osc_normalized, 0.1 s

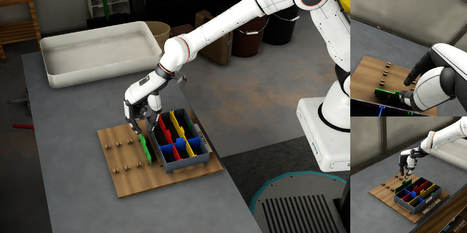R 742 4 121, -2 21 -98, 100 5 -1, 3, tips 22 49 176, 22 85 178, 9 62 105, -14 57 94, -30 55 85. Base. Camera 745 1102 1175, -7 -73 -68, -100 9 0

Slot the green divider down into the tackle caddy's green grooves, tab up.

[0.002, 0.003, -0.031, 0.007, -0.053, 0.012, 0.95, 0.000, 0.000, 0.000, 0.000, 0.000, 0.000, 0.000, 0.000, 0.000, 0.000, 0.000, 0.000, 0.000, 0.000, 0.000, 0.000, 0.000, 0.000]
